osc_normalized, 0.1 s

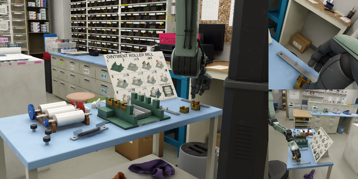R 146 -599 74, 16 -20 -97, -26 -95 15, 41, tips 20 26 149, 31 86 150, 8 86 150, -13 48 79. Base. Camera -135 867 420, 39 -89 -22, -92 -40 2

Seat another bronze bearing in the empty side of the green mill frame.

[-0.001, 0.000, -0.005, 0.004, 0.000, 0.002, 0.28, 0.000, 0.000, 0.000, 0.000, 0.000, 0.000, 0.000, 0.000, 0.000, 0.000, 0.000, 0.000, 0.000, 0.000, 0.000]
